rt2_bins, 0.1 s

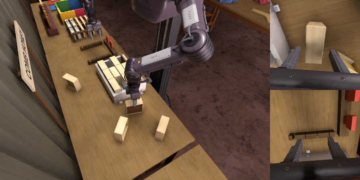R 291 -383 195, 0 0 -100, -99 11 0, 57. L 371 257 136, 0 0 -100, 40 91 0, 65. Base. Camera 683 703 908, -37 -51 -78, -82 58 1

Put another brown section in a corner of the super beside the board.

0 128 128 128 128 128 128 123 126 129 123 128 128 130 105 128 128 128
